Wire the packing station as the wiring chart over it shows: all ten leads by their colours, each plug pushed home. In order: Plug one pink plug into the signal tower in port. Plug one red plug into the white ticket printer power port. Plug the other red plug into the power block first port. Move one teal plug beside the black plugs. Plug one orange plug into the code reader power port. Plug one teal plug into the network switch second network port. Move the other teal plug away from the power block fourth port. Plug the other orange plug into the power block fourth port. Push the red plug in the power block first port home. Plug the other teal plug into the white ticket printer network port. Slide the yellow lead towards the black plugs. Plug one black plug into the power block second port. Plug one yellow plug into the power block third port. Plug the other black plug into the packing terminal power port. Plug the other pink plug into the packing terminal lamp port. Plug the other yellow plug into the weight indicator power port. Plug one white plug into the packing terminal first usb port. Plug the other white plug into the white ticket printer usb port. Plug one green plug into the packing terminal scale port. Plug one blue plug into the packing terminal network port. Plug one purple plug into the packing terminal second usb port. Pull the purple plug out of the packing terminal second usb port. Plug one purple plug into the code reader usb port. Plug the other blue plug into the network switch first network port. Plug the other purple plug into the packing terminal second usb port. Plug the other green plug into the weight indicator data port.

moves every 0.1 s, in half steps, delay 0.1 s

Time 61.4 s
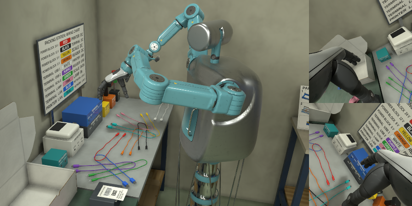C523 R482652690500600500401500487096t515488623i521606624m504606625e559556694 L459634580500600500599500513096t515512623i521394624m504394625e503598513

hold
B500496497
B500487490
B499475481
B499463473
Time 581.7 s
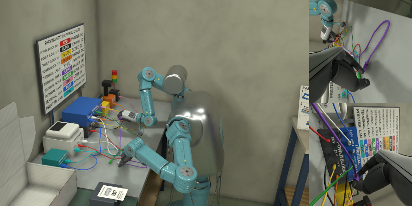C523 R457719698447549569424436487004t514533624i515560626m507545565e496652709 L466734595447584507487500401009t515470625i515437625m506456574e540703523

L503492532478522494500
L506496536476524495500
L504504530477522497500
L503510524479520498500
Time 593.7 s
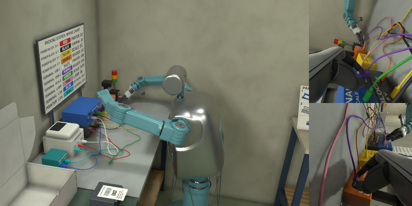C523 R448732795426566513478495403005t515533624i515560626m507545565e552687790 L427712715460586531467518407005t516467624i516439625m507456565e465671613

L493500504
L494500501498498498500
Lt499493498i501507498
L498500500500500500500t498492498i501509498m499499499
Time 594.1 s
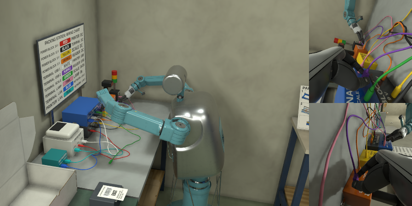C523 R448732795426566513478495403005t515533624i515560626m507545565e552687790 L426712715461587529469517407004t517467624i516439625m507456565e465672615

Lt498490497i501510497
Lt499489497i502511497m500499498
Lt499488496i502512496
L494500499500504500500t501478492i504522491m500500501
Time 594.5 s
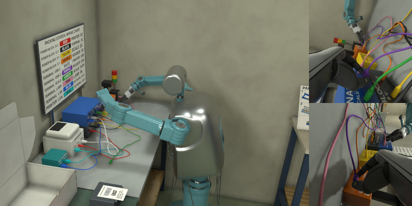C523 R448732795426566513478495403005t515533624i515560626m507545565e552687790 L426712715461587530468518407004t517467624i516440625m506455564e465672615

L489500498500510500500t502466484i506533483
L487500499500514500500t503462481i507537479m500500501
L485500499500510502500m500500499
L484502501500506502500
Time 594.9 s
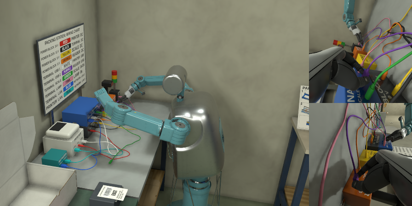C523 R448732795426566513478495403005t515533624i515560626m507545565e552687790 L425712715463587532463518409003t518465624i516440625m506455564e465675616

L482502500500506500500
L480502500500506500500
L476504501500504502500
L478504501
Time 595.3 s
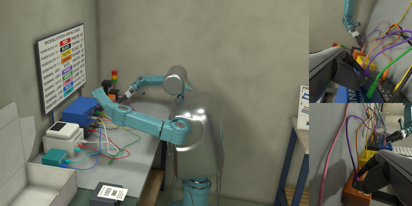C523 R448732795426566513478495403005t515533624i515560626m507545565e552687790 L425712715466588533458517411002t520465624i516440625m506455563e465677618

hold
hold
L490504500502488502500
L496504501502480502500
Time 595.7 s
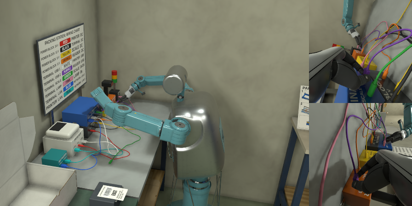C523 R448732795426566513478495403005t515533624i515560626m507545565e552687790 L424712715466588534457517411001t523464623i516440625m506455563e465676618

L496504501
hold
hold
hold
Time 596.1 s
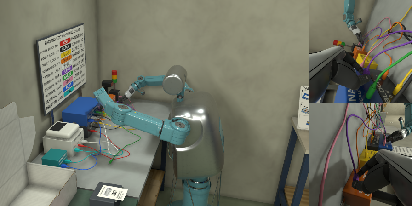C523 R448732795426566513478495403005t515533624i515560626m507545565e552687790 L425712715463587532464518409001t522464623i516440625m506455563e465675616

hold
L491504496500502500500
L489504496500504500500
L487504497500504502500
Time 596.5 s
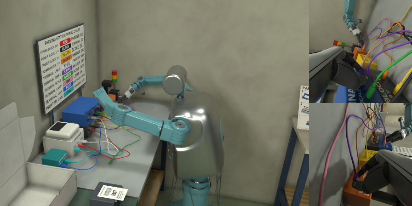C523 R448732795426566513478495403005t515533624i515560626m507545565e552687790 L425712715464587532462518409001t522464623i515440625m506455563e465675616

L483502498500504502500
L481504498500504500500
L477504499500504500500
L475504499500504502500
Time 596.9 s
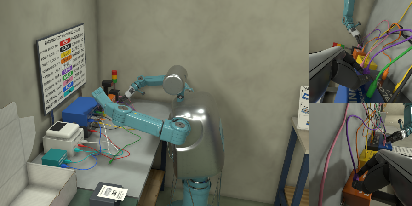C523 R448732795426566513478495403005t515533624i515560626m507545565e552687790 L424712715465588534458518411001t523463623i516439625m506455563e465677618

L473504500500504502500
L471504500500504502500
L471504500
L483506498500500502500
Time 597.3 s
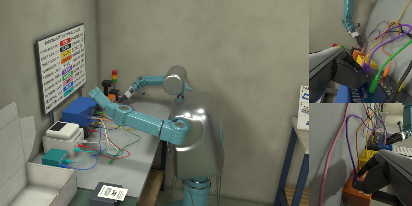C523 R448732795426566513478495403005t515533624i515560626m507545565e552687790 L422712716467588535454517413000t526462623i515439626m506455563e466679623

hold
hold
hold
hold
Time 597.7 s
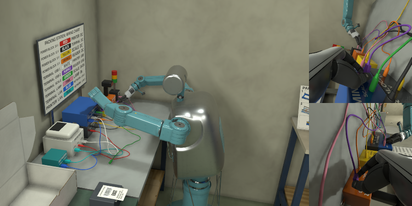C523 R448732795426566513478495403005t515533624i515560626m507545565e552687790 L422712715467587535454517413000t526461623i515439626m506455563e466679623

L489504498
L493504497
L501504496
L505504495502500502500
L509504494
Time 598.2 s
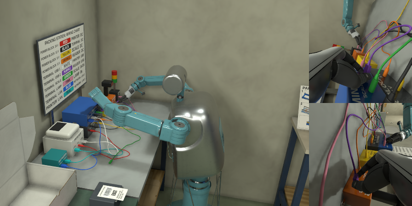C523 R448732795426566513478495403005t515533624i515560626m507545565e552687790 L422712715466587536454518413000t526462623i515439626m506455563e465678620

Rt500507499 L507504496500500500500
L504500499t494473487i507533483m500500499
Lt493479491i505527488m500499498
Lt492487495i504520492
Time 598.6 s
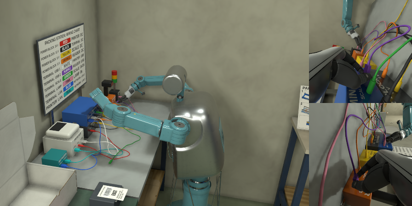C523 R448732795426566513478495403005t514533625i515560626m507545565e552687790 L423712715466587536454517413000t526462623i515439626m507455563e465678619

Li503519493
Lt494485494
hold
Lt498482494m500501501
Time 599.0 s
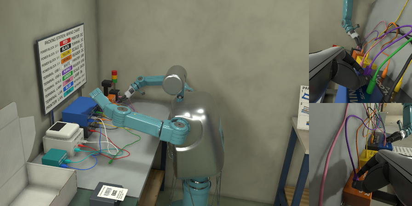C523 R448732795426566513478495403005t514533625i515560626m507545565e552687790 L423712714466587536454518413003t521465624i515439626m507454561e465678619

hold
L504500499
L516498497t499482493i503518493
L525494495
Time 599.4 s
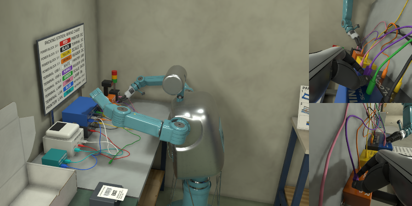C523 R448732795426566513478495403005t514533625i515560626m507545565e552687790 L424712714466587536454518413003t521465624i515439626m507455562e464678617

L529492494
L525494495
Lt500483493
hold
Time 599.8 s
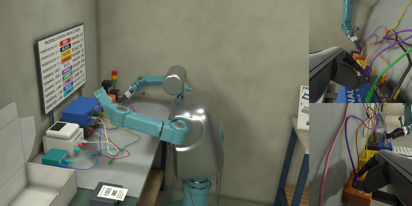C523 R448732795426566513478495403005t514533625i515560626m507545565e552687790 L429711713466587536454517413002t521464624i515439626m507455562e464675613

hold
L502500500
hold
hold
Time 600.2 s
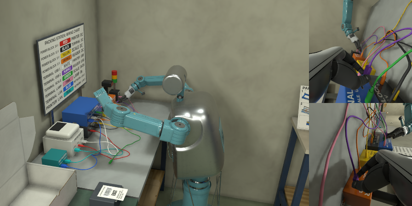C523 R448732795426566513478495403005t514533625i515560626m507545565e552687790 L429711713466587536454518413002t523464623i515439626m507455562e464675613

hold
Lt500483494i503518494
hold
hold
hold
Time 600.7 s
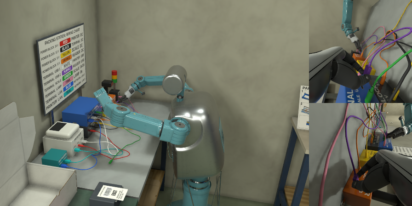C523 R448732795426566513478495403005t514533625i515560626m507545565e552687790 L429711713466587536454518413002t524464623i515439626m507455562e464675613

hold
hold
hold
hold
hold
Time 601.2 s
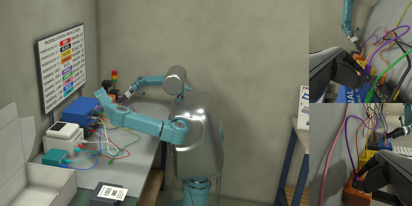C523 R448732795426566513478495403005t514533625i515560626m507545565e552687790 L429711713466587536454518413001t525463623i515439626m507455562e464675613

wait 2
L505514503498498500500
Rt501508498 L513530505494496499500
L524554507490492500500
L531572510487490499500
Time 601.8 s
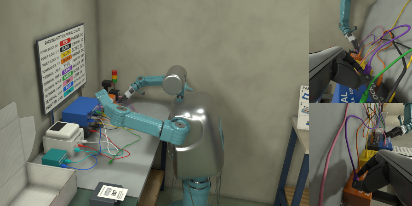C523 R448732795426566513478495403005t514533625i515560626m507545565e552687790 L431715714465588532456515412001t525463623i515439626m507455562e464675613

L537582510485490499500
L535580511485490499500t493484494i504521492
L528560508489492498500
L517540504494494499500
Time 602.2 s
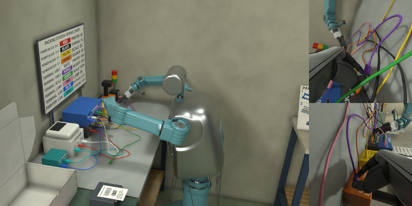C523 R448732795426566513478495403005t514533625i515560626m507545565e552687790 L438732715464591521463506407002t523463623i516439626m507455562e465675617

L509526502
L502520502
L500514500
L500508500
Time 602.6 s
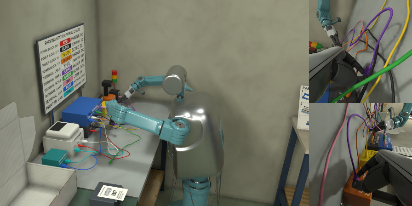C523 R448732795426566513478495403005t514533625i515560626m507545565e552687790 L440738716464591518464505407003t519464624i517439626m507455562e466675619

hold
hold
L500504498t499489497i501513496
L500502498500502498500t500498500i500502500
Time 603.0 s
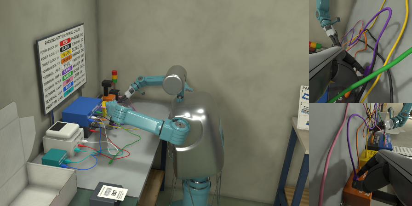C523 R448732795426566513478495403005t514533625i515560626m507545565e552687790 L440738716464591518464505407003t519464624i517438626m507455562e465675619

L498496498t501501500i500499500
L498488500t501502500i501499500
L500470500i500499499
L500460500t500502500i500498500
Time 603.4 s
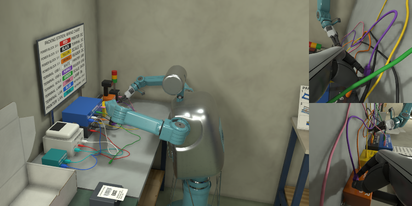C523 R448732795426566513478495403005t514533625i515560626m507545565e552687790 L440736716465592518463505407006t519467624i517436626m507455562e465676619

L500472500t499507500i500493500m500501503
L500490500t497507500i499495500m500502507
Lt497506500i499497499m500502508
Lm500501507
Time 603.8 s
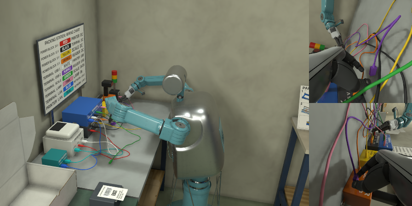C523 R448732795426566513478495403005t514533625i515560626m507545565e552687790 L440732716465592519463505407014t517473624i516431626m507457567e466673618

R502498500 Lm500499505
R510492498 Lt499501500
R518486496504500499500
R521482491514502497500 Lm500500501
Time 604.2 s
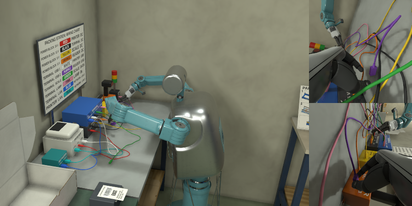C523 R449731795426566513478495403005t514533625i515560626m507545565e553687790 L440732716465592519463505407016t516475624i516431625m507456573e466673618

R520482490522502495500
R514484489529502494500
R506492490535504490500
R502494491537504490500
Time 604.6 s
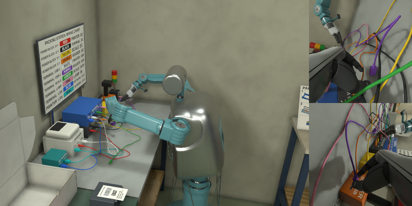C523 R453728793429565526477513404005t514533625i515560626m507545565e559686791 L440732716465592519463505407016t516475624i516431625m507457574e466673618

R502494491537502490500
R502496491539502490500
R502496491539504490500
R502496491539504490500
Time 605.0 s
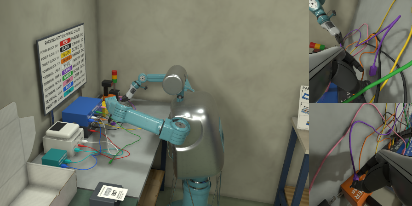C523 R454727792434560545477541412005t514533625i515560626m507545565e559684791 L440732716465592519464505407016t516475624i516431625m507457574e466673618

R503496493539504490500
R503496493539504490500
R503496493537504490500
R502496491537504490500e472476496
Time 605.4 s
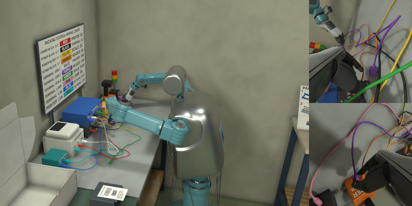C523 R454725791441548564479568430005t514533625i515560626m507545565e555681790 L440732716465592519464505407016t516475624i516431625m507457574e466673618

R503498493538504488500e468476493
R503496493538502488500
R503500493536504488500
R502498491536504488500
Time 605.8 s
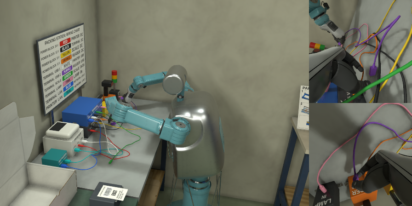C523 R455724790445535576483584449005t514533625i515560626m507545565e550677789 L440732716465592519464505407016t516475624i516431625m507457574e466673618

R502498491536504488500
R503500493538504486500
R503500495538504486500
R503500495534502487500t502508497i501493498
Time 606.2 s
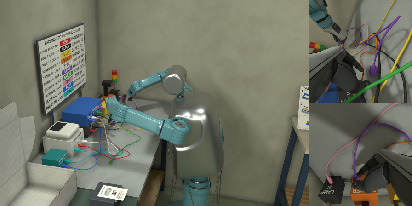C523 R456723789450518585491596474005t514533625i515560626m507545565e541675786 L440732716465592519464505407016t516475624i516431625m507457574e466673618

R503498495530502489500
R501498496525502493500
R502500498517502494500e480506492
hold
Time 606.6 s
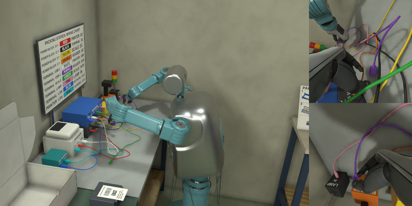C523 R456722788452504587497600494004t515533624i515561626m507545565e533673783 L440732716465592519464505407016t516475624i516431625m507457574e466673618

R500500500502502500500
hold
hold
R500500502496498501500
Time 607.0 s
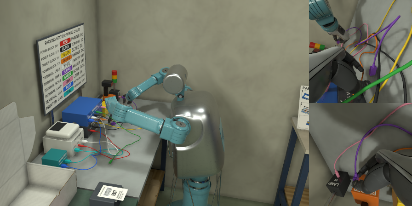C523 R456722788453502588498600497004t516533624i515561626m507545565e531674783 L440732716465592519464505407016t516475624i516431625m507457574e466673619

R500500502489498504500
R498500502480498510500
R497500503472496514500
R497502505468494515500
